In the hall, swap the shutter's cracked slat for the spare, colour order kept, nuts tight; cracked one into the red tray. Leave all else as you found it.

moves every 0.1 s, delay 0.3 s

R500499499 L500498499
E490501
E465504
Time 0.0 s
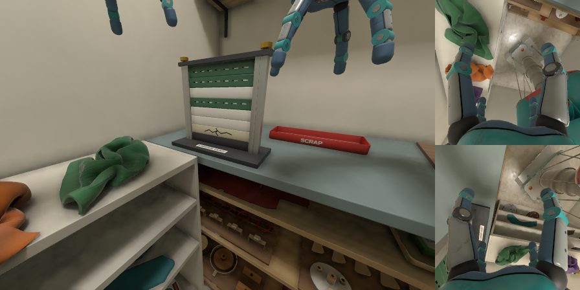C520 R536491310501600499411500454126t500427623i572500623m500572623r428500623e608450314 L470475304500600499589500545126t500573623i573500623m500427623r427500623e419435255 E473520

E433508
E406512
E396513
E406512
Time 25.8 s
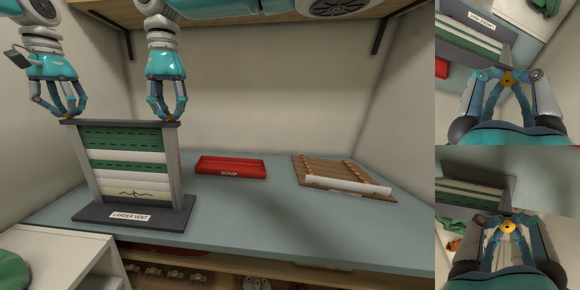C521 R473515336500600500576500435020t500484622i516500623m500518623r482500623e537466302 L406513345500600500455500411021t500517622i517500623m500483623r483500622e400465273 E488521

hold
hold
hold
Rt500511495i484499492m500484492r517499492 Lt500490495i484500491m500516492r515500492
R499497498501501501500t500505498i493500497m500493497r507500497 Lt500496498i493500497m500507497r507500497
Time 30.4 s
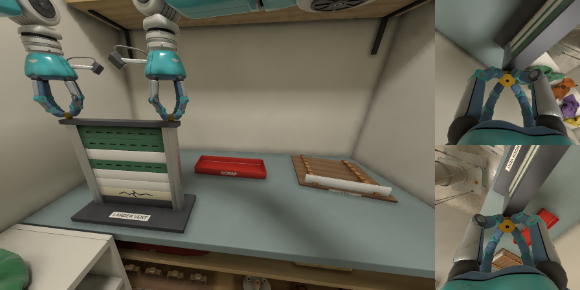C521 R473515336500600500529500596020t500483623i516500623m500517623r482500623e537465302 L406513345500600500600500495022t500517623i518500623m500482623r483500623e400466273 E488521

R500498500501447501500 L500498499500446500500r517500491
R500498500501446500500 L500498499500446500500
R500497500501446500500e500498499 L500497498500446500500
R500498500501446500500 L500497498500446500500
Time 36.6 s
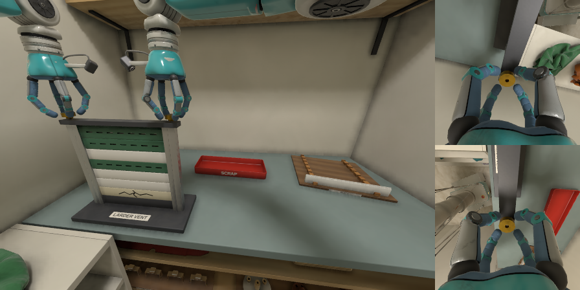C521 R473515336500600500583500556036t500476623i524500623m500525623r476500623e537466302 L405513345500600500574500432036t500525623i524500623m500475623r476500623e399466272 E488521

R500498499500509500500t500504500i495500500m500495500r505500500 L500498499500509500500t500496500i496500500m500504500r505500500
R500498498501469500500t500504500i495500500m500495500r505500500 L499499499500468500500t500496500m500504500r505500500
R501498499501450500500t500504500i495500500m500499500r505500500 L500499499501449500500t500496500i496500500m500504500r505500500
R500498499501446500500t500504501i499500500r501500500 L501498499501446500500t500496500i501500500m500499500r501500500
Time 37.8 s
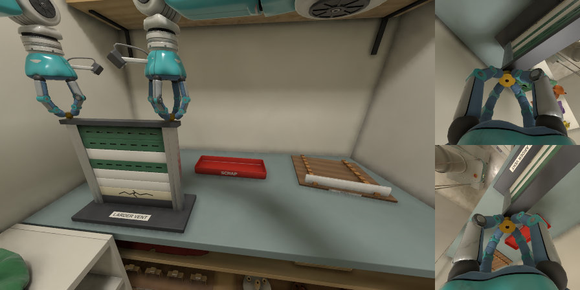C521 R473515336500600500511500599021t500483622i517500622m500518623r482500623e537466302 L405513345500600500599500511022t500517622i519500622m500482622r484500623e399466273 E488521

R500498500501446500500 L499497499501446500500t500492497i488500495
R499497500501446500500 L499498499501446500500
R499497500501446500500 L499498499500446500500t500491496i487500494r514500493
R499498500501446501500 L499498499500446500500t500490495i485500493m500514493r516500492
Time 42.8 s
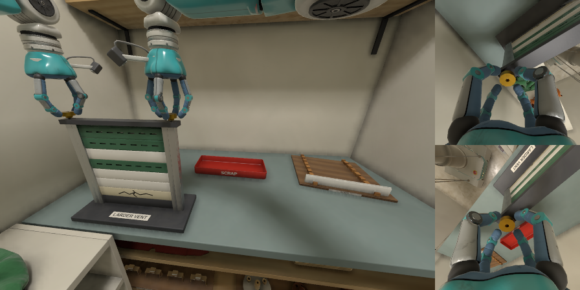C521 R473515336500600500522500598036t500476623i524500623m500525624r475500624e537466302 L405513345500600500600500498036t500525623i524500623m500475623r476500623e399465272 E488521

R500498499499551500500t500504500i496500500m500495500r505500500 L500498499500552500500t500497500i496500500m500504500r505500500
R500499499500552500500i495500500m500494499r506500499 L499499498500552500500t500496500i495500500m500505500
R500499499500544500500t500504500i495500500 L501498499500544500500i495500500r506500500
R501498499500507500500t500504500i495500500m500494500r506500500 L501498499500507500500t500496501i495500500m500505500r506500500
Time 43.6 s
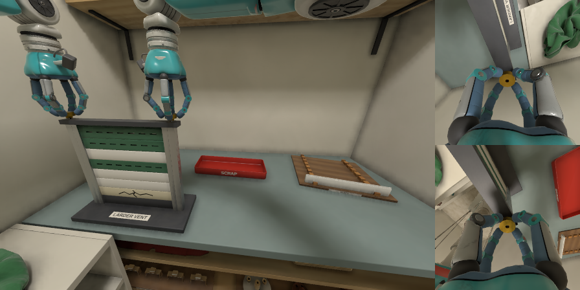C521 R473515336500600500597500525026t500481623i519500623m500520624r480500624e537466302 L405513345500600500543500410027t500520623i520500624m500480623r481500624e399466273 E488521

R501498499501445500500t500508495i487500492m500484492r517500492 L500498499501445500500t500492496i486500494m500513494r514500494
R501498499501445500500i488500493m500486494r515500493 L499498499501446500500t500487492i480500490m500521489r522500489
R500497499500445500500i488500494e499498499 L500498499500445500500t500488493i482500492m500518491r518500491
R500497500500446500500m500488495 L500497499500445500500t500487493i481500491m500519490r519500490
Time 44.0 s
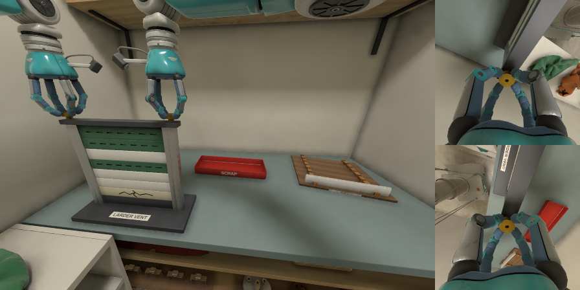C521 R473515336500600500549500587022t500483623i516500623m500518622r481500623e537466302 L406513345500600500595500469023t500517624i519500623m500481623r482500623e399466273 E488521

R500497500501446500500t500508496i487500494m500487494r515500493 L500497499501445500500t500487493i480500490r520500490
R501497499501445501500t500510496i486500493m500485493r517500492 L499497499501445500500t500491496i486500494m500514494r514500494
R500497500501446500500t500511494i484500491m500484491r519500490 L499497499501445500500
R500497500501446500500t500512494i483500490m500482491e499498499 L499497499500445500500t500490495i485500493m500515493r516500492
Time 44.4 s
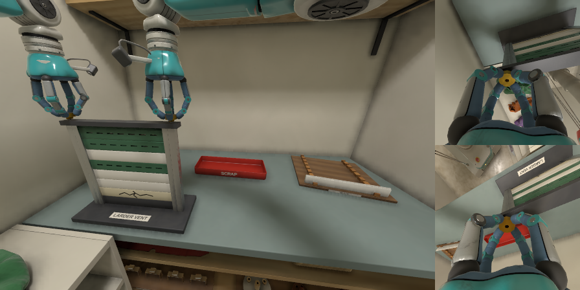C521 R473516336500600500469500595021t500482622i516500622m500517622r482500623e537467302 L406513345500600500587500549021t500517623i518500623m500483623r484500623e400466273 E488521

R500497500501446500500i482500490m500483491 L499497499500445500500t500488494i483500492m500517492r518500491
R500496500501446500500 L499497499500445500500t500487493i481500490m500518490r520500489
R500496500501445500500 L499497498501445500500t500486493i480500490m500519490
R500496500501446501500 L499497498501446500500
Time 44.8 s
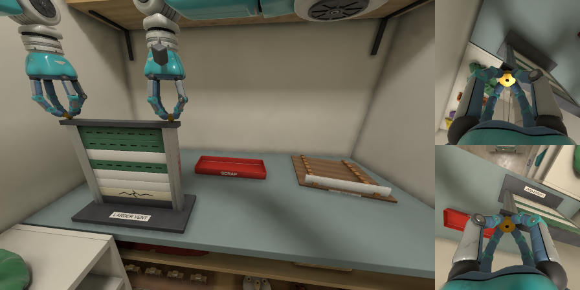C521 R473515336500600500406500533021t500483622i516500622m500517622r482500623e537467302 L406513345500600500514500599021t500517623i518500623m500483623r484500623e400465273 E488521

R500496500501446501500e499497501 L499497498500446500500
R499496500501445500500e499496498 L499496498500445500500
R499496500501446500500e498496498 L500496498500445500500
R499496500501446501500 L500496498500445500500
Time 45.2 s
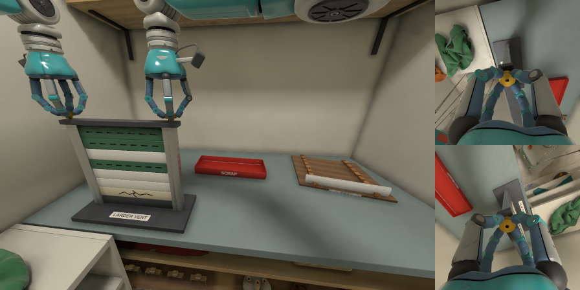C521 R473515336500600499412500453021t500483622i516500622m500517622r482500623e537467302 L406513345500600500436500577021t500517623i518500623m500483623r484500623e400465273 E488521

R499496500501446501500 L500496498500445500500
R499496500501446501500 L500497498501445500500
R499497499501446500500 L500498498501446500500
R499498499501445500500 L500498498500446500500
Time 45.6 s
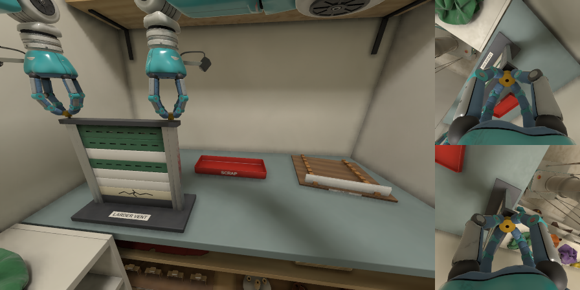C521 R473514336500600500464500407020t500483622i516500622m500517622r482500622e537466302 L405512345500600500401500516021t500517623i518500623m500483623r484500623e400464273 E488521

R499498499501449500500 L500498499500449500500i480500489m499519489
R500498499501468501500 L500499499500468500500
L500499498500489500500m499519489
Lt500489494i483500491m499517491r517500491
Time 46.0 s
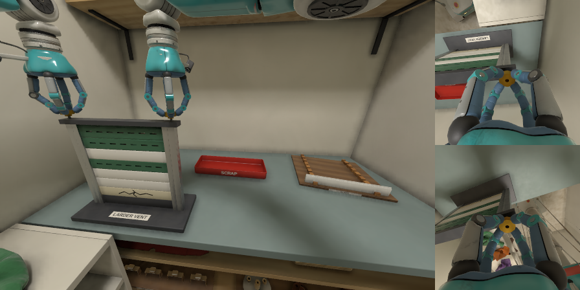C521 R473514336500600500551500414020t500483622i516500622m500517622r482500623e537467302 L405512345500600500427500432021t500517623i518500623m500483623r484500623e400464272 E488521

R499498499500500500500t500507497i489499495m500488495r513499494 Lt500491496i486500493m499514494r514500494
Rt500509496i487499494m500486494r515499493 Lm499514494
Rt500510495i485499492m500484492r517499491 Lt500490495i485500492m499515493r515500493
R500497499t500512494i483499491m500482490r519499490 L500497499t500488494i482500491m499518491r519500491
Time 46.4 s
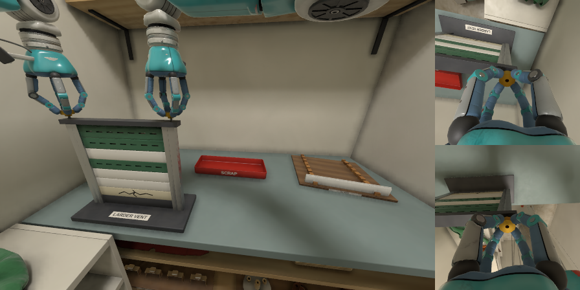C521 R473514336500600500559500419020t500483622i516500622m500517622r482500623e537467302 L405512345500600500434500425021t500517623i518500623m500483623r484500623e400464272 E488521

R500490498i483499491r519499490 L500490499t500486493i480500489m498520489r520500489
R500483498i483499491r519499490e500487498 L501482498t500489494i483500491m498517491r517500491
R506480498500502500500i483499491m500482491r519499490e506488501 L502480494500504500500t500491495i485500493m498514493r514500493
R514482498500504500500t500507497i489499495m500488495r514499494e516492506 L503483490500507500500m498514493
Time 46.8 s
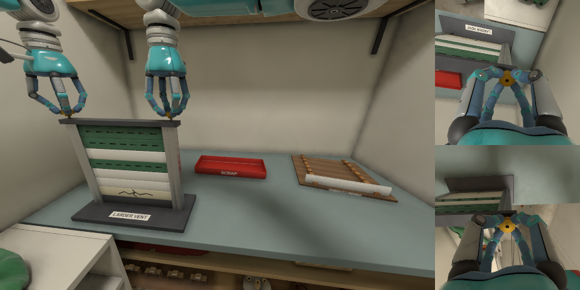C521 R473513336500600500559500419021t500483622i516500622m500517623r482500623e537467302 L405511345500600500434500425021t500517623i518500623m500482623r484500623e400464272 E488521

R530489497500508500500i489499495r514499494 L505489486500512500500m498514493
R545496496500513500500t500508496r514499493 L508495483500517500500m498514493
R553499495500515500500i488499494m500487493r515499492 L508498480500519500500m498514493
R555499495500515500500t500510495i486499493m500485492r517499491 L508498479500519500500m498514493
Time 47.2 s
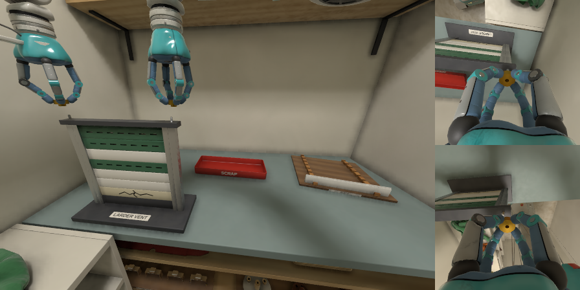C521 R477506336500600500555500417021t500483622i516500622m500517623r482500623e541463303 L406505342500600500428500430021t500517623i518500623m500482623r484500623e398460271 E488521

R554499494499516499500t500511494i484499492m500483491r519499490e555500504 L507498479500518500500m498514493
R554499494499516499500t500510495i486499493m500485493r517499492 L508498479500518500500m498514493
R554499495500515500500t500511494i484499491m500483491r518499490 L508499479499519499500m498514493
R555498495500515500500t500510495i486499493m500485493r517499492 L508499479499519499500m498514493
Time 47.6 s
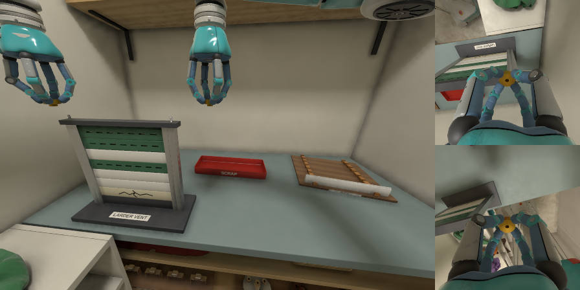C521 R500506335499600501535501406021t500483622i516500622m500517622r482500623e565464309 L409504334499600500412500453021t500517623i518500623m500482623r484500623e390459265 E488521

R555498494499515500500t500508496i488499494m500487494r515499493 L508498480500518500500m498514493
R554498494499516500500i489499495m500488494r514499493 L507498480500518500500m498514493
R554499495500516499500i489499495r514499493e546496481 L507499480500519500500m498514493
R554499495500515499500i489499495r514499493 L507500481500519500500m498514493
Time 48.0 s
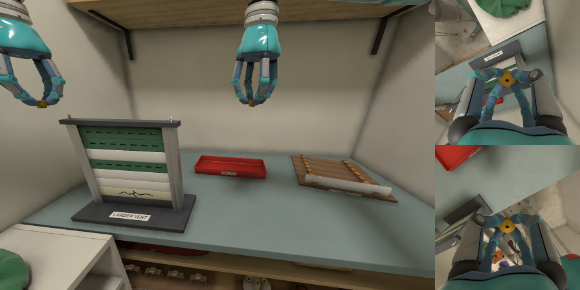C521 R527506333499600500509500400021t500483622i516500622m500517623r482500623e595465306 L413504324500600500401500483021t500517623i518500623m500482623r484500623e382459259 E488521

R553499495500515500500 L506502482500519500500m498514493
R551502495500515500500 L506504484500518500500m498514493
R541509496500516500500 L505507487500516500500m498514493
R530518497500517500500 L504512488499516500500m498514493
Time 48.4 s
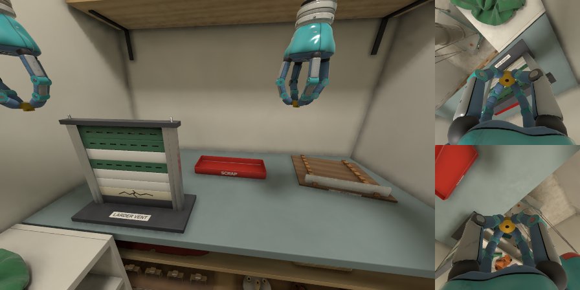C521 R547507331500600500488500401021t500483622i516500622m500518623r482500623e610463299 L416505317500600500400500508021t500517623i518500623m500482623r484500623e379459255 E488521

R518529499500517499500 L502523490499517500500m498514493
R509538500499518499500 L502534493500517500500m497514493
R503543500500518500500 L501542496500518500500m497514493
R500545500500518500500e501516501 L501546498500519500500m497514493
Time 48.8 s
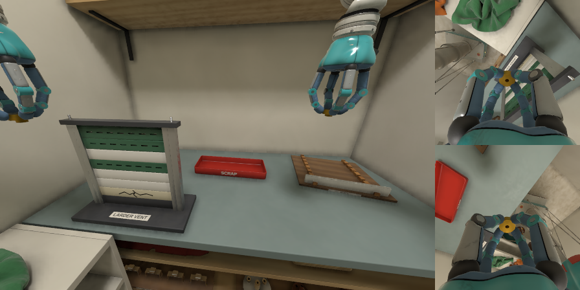C521 R564513330500600500464500407021t500483622i516500622m500518623r482500623e624464289 L417510312500600500406500534021t500517623i518500623m500482623r484500623e376460253 E488521

R500545499500518500500e499517503 L501547499500518500500m497514493
R500545500500518500500i488499494m500487494r515499492 L500546499500518500500m497514493
R500546500501518500500i489499495m500488495r514499493 L500547499500519500500m497514493
R500546500501518500500i489499495r514499493 L500546499501519500500m497514493
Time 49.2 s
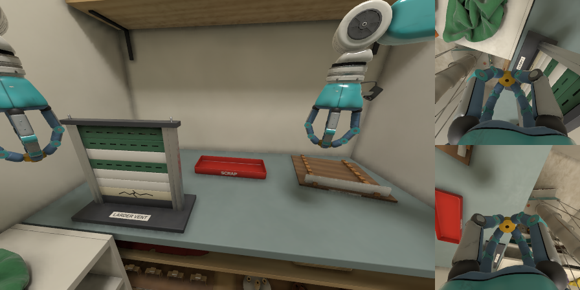C521 R565533330500600499440500420021t500483622i516500622m500518623r482500623e625471289 L418529310500600500419500558021t500517623i518500623m500482623r484500623e374469252 E488521

R500545500500518500500t500509495i487499494m500486493r516499492 L500546499501518501500t499491496m497514493
R501545499500518500500t500508496i489499495m500487494r514499493 L500546499500518501500t499490496i484500492m497515492r515500493
R500545499500518500500i489499495r514499493 L500546499500519500500m497515492
R500545500500518501500i489499495r514499493e492523502 L500546499500519500500m497515492
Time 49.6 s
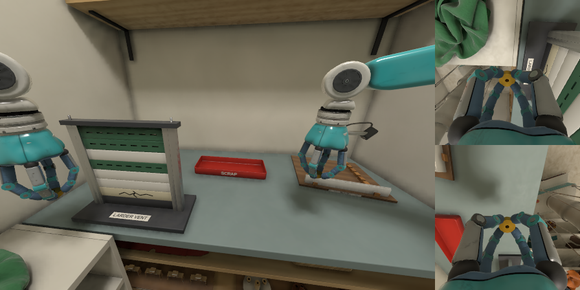C521 R565557330500600499418500442021t500483622i516500622m500518623r482500623e623484290 L418554311499600500441499581021t500517623i518500623m500482623r484500623e376482254 E488521

R500542500501517501500 L500543499500517500500m497515493
R501537500501515500500t500509496i487499494m500486493r516499492 L500538499500515500500m497515493
R501528499500511500500t500510495i485499493m500484492r518499491 L499528499501511500500t499491495i485500492m497514493r514500493
R500517499500506500500t500508496i489499495m500488494r514499493 L500518499501506500500m497514493
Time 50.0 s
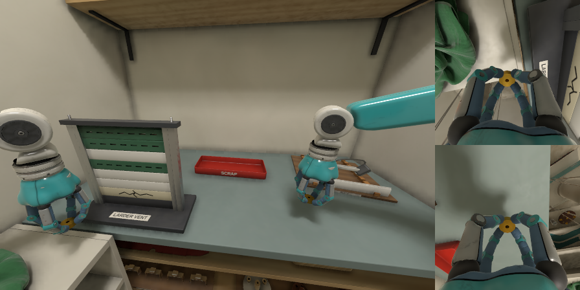C521 R565576330500600500406499466021t500483622i516500623m500518623r482500623e620494290 L418574311499600500465500594021t500517623i518500623m500483623r484500623e379493255 E488521

R500510499i489499495r514499493 L500511499m497514493
R500508499500501500500i489499495r514499493 L500508499500501500500i485500493m497514493
R500507499i489499495r514499493 L500507499m497514493
R500506499 L500506499m497514493
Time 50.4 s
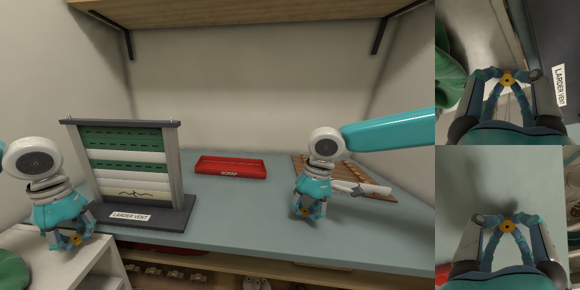C521 R565585330500600500403500477021t500483622i516500623m500518623r482500623e618499290 L418583311500600500476500597021t500517623i518500623m500482623r484500623e381498256 E488521

R500503499 L500503499m497514493
Ri488499495m500487495r515499493 Lt499490495i484500492m497515492r515500493
Rt500510495i486499493m500485493r517499491 Lt499489495i482500491m497517492r517500492
Rt500511494i484499492m500484492r519499490 Lt499487494i480500489m497519490r518500491
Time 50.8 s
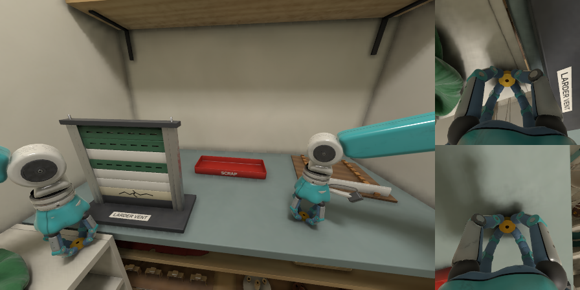C521 R565589330500600500403500478021t500483622i516500623m500517622r482500622e617502290 L418587311500600500477500597021t500517623i518500623m500483623r484500623e382500256 E488521

R500499500t500512494i483499492m500483492r520499490 L500499500i479500489m497519490r519500491
Ri484499492r519499490 Lm497519490
Ri484499491m500483491r519499489 Lm497519490
Ri484499491r519499490 Lt499487493m497519490r519500490
Ri484499491r519499490 L500499500t499487493m497519490
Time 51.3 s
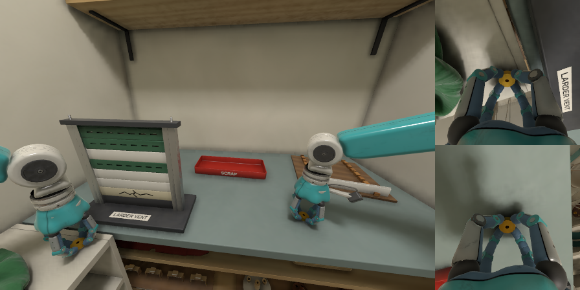C521 R565589330500600499403500478020t500483622i516500622m500517622r482500622e617502290 L418586311500600500477500597021t500517623i518500622m500483623r484500623e382500256 E488521

Ri484499492r519499490 Lm497519490
Lm497519490
Ri484499492r519499490 Lm496519490
Rt500511494i485499492m500484492r518499490 Lt499488494i480500490m498519491
Rt500505498i492499497m500492497r509499496 L500500499t500494497i490500496m498509496r509500496
R500501499t500499500i500500501m500500501r500500501 L500501499t500501500i500500501m500501500r500500501
Rt500498500i502500500m500502500r499500500 Lt500502500i501500500m500499500r498500500
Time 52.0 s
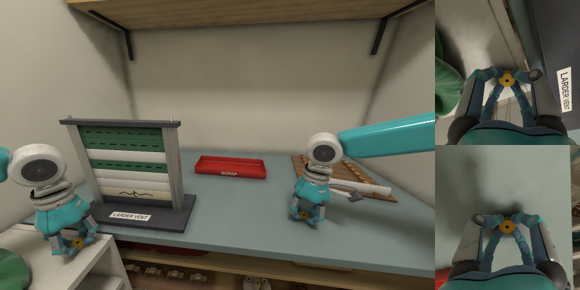C521 R565589330500600499403500477020t500483622i516500622m500517622r482500622e617502290 L418586311500600500477500597021t500517623i518500622m500483623r484500623e383500256 E488521

Rt500497500i503500500m500503500r497500500 Lt500503500i503500500m500497500r497500500
Rt500497500i504500499m500504499r497500499 Lt500503500i503500499m500496500r496500499
Rt500492501i510500500m500509500r491500500 Lt500505500i505500500m500494500r493500500
R501495499 L500493499500502500500t500508500i508500500m500492500r490500500
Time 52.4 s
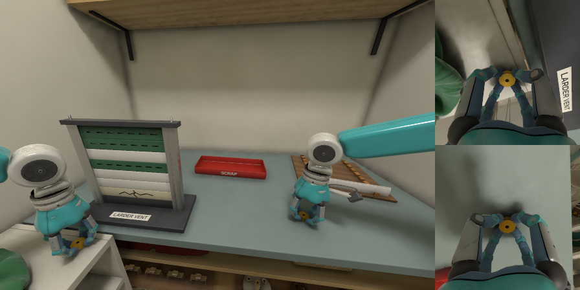C521 R565589330500600500403500478024t500481622i518500623m500519623r481500623e617502290 L418587311500600500476500597024t500519623i520500623m500481623r482500624e383500256 E488521

R501489499t500494501 L500485499500504500500t500514500i514500500m500486500r485500500
R500480500t500497500 L501472500500507500500i511500500m500489500
R499472499t500501500i500500501m500500501r500500501 L501460500500510500500m500492500
R500467499500503500500t500505500i496500500m500496500r504500500 L500452499500513500500
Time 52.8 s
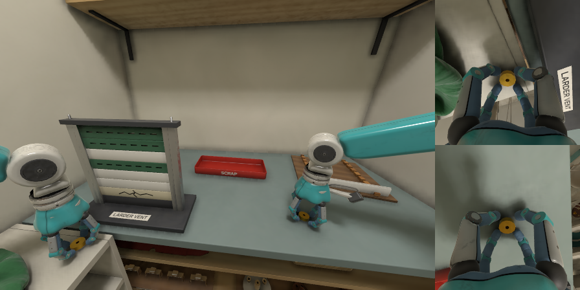C521 R565588330500600499403500478039t500474623i526500623m500526623r473500623e617502290 L418585311500600500479500598037t500525623i525500623m500475623r475500624e382500256 E488521

R501466499500509500500r505500500 L500448498500514500500
R500467499500512500500t500505500i495500500m500494500r506500500 L500446499500514500500i501500500
R500467498500514500500t500501500i497500500m500497500r503500500 L500446500500514500500
R500467499500514500500t500504499i494500498m500494498r506500498 L501446500500514500500
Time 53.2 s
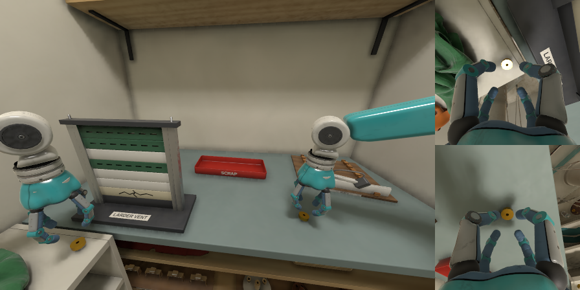C521 R565574330500600500401500484036t500476623i526500623m500525623r474500623e621494290 L418565311500600501498499600057t500535623i535500623m500465623r465500623e377488255 E488521

R500467499500514500500t500501500i497500500m500498500r502500500 L501446499500515500500
R500468499500514500500t500505498i493500497m500493497r507500497 L500447499499515500500
R500466499500515500500t500499501i501500501m500501501r499500501 L500446499499514500500
R500467499500515500500t500499501i501500501m500501501r499500501 L501447500500514500500
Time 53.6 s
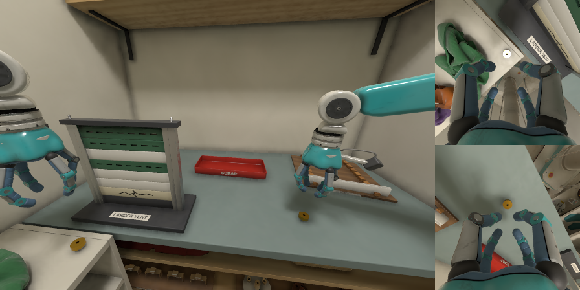C521 R565562330500600500400500502028t500479623i521500622m500521622r479500623e623489290 L418545311500600501517499599057t500535623i535500623m500465623r464500623e375478253 E488521

R500467499500514500500t500498501 L501448501500515500500
R500468499500514500500 L501453505500514501500
R500467499500514500500e501482500 L502460512500514500500
R500467499500514501500 L504471523499515500500
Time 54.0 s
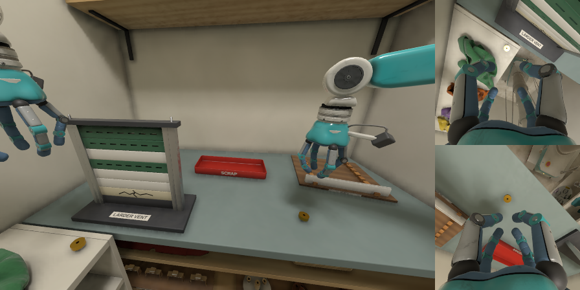C521 R565548330500600500403500524027t500480623i520500623m500520623r480500623e625483289 L418522311500600501539499592057t500535623i535500623m500465623r464500623e374468252 E488521

R500467499500514501500 L505481533500515500500
R501468499500515500500 L506490540500515501500
R500468499500515500500 L508495546500516501500
R500467499500514500500 L513500543500515500500
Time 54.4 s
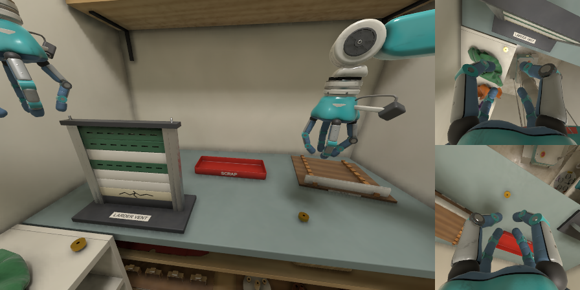C521 R565534330500600500411500545028t500479623i521500623m500521623r479500623e626476289 L419507318500600500558500581057t500535623i535500623m500465623r464500623e379461256 E488521

R501467499499514500500 L520503534501512500500
R500468498500514500500 L527506522501508501500
R500469498500513500500 L534508510
R500473499500511500500 L533507502
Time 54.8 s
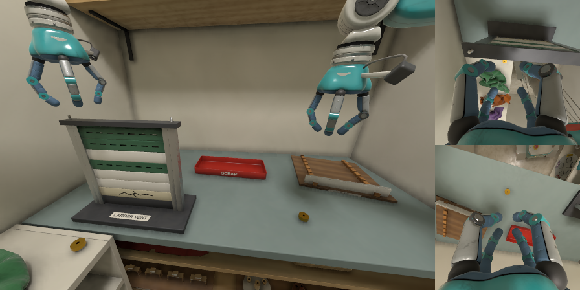C521 R565520330500600500423500563028t500479623i521500623m500521623r479500623e626470288 L424506337500600500575500566057t500535623i535500623m500465623r464500623e394462269 E488521

R500479499500509501500 L525505499
R500488498500505501500 L515502498
R500495499500502500500
hold
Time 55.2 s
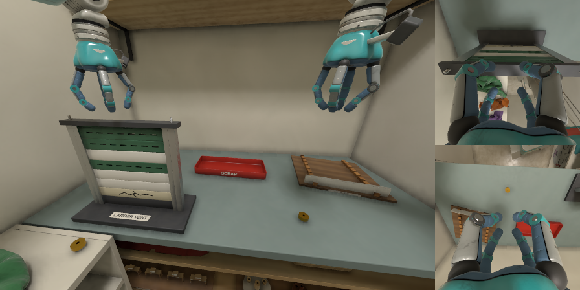C521 R565508330500600500437500578028t500479623i521500623m500521623r479500623e625465288 L439510341499600500578501562057t500535623i535500623m500465623r464500623e407463276 E488521

R500499499
hold
hold
hold
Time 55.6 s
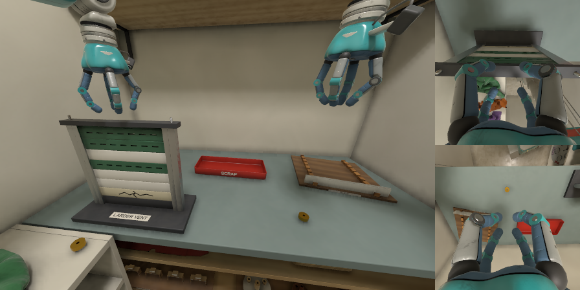C521 R565507330500600500438500579028t500479623i521500623m500521623r479500623e625464288 L440510341499600500578500563057t500535623i535500623m500465623r464500623e408464276 E488521

L500499499
L500500499
R501500500
hold
R500499499
hold
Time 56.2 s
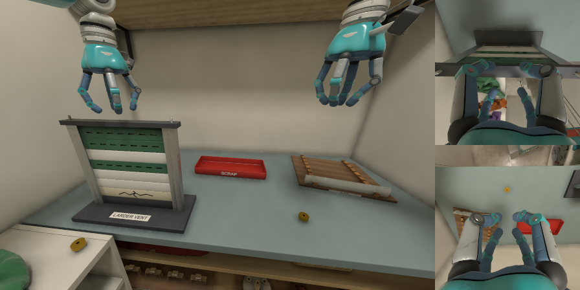C521 R565507330500600500438500579028t500479623i521500623m500521623r479500623e625464288 L440510341499600500578500563057t500535623i535500623m500465623r464500623e408464276 E488521

L500499499
L501503499500501499500
L501508498
L501512498500501500500
L501513498500501500500t500499500i499500500m500501500r501500500
L501512498t500495500i495500500m500505500r506500500
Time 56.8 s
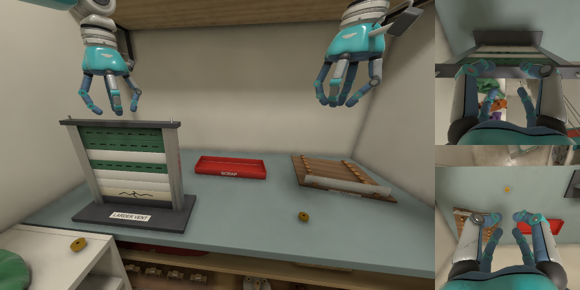C521 R565507330500600500438500579028t500479623i521500623m500521623r479500623e625465288 L440512341500600500578500562057t500535623i535500623m500465623r464500623e408464276 E488521

L501511498
L500507499t500495500i495500500m500505500r506500500
L500502499t500495500i495500500m500505500r506500500
Lt500495500i495500500m500505500r506500500
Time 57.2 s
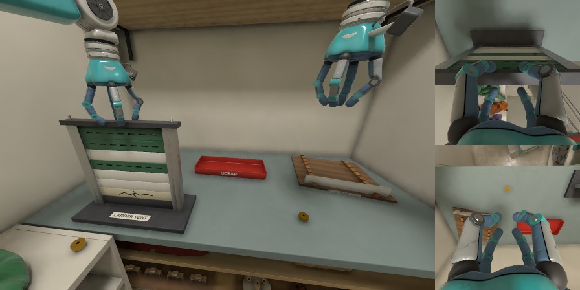C521 R565507330500600500438500579028t500479623i521500623m500521623r479500623e625465288 L441517341500600500579500561053t500533623i533500623m500467623r467500623e407467276 E488521

Lt500495500i495500500m500505500r506500500
Lt500500499i495500500m500501500r501500500
Lt500494498i492500497m500509497r510500496
Lt500485494i480500491m500521491r522500490
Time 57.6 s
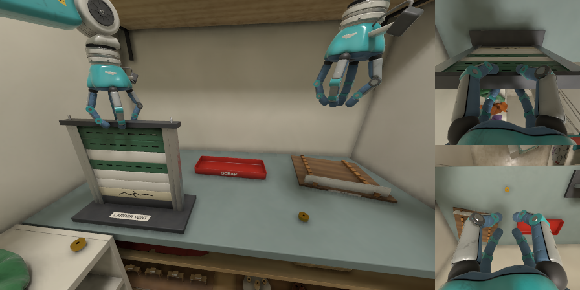C521 R565507330500600500438500579028t500479623i521500623m500521623r479500623e625464288 L441519341500600500579500561043t500528623i527500624m500472624r473500624e407469276 E488521

L500495499t500477489i470500483m500531483r532500482
L500488499t500478489i470500483m500531483r532500482
L500482499i471500484
L501480499m500529484r530500483
L502478497
L505474495
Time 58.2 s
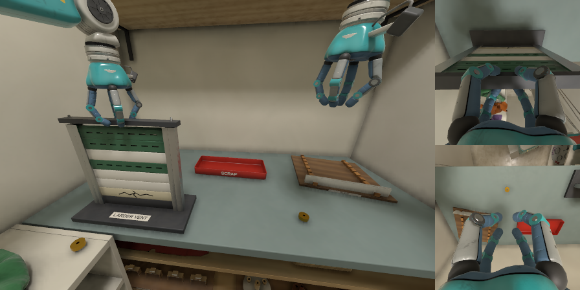C521 R565507330500600500438500579028t500479623i521500623m500521623r479500623e625464288 L441516341500600500579500561037t500525622i525500622m500475622r476500623e407467276 E488521

L514479486
L526489474
L531498469
L531500470500500499500
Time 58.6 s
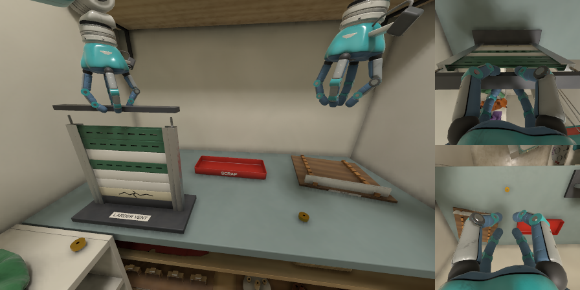C521 R565507330500600500438500579028t500479623i521500623m500521623r479500623e625464288 L441509340500600500579500561037t500525622i525500622m500475622r475500623e407463276 E488521

L526499475
L518498482
L510498489
hold
